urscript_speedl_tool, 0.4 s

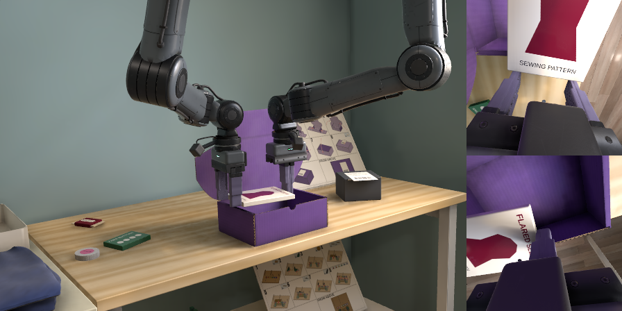R 127 331 1345, 1 100 1, 91 -1 42, 0. L -25 332 1275, -1 100 -1, 42 -1 -91, 68. Base. Camera 450, -1 17 98, 100 4 0

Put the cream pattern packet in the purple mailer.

speedl(in_tool([0.000, 0.000, 0.000, 0.00, 0.00, 0.00]), a=5) # right
rq_move(255) # right
speedl(in_tool([0.000, 0.000, 0.000, 0.00, 0.00, 0.00]), a=5) # left
rq_move(71) # left
set_base([-0.006, -0.015, -0.122])
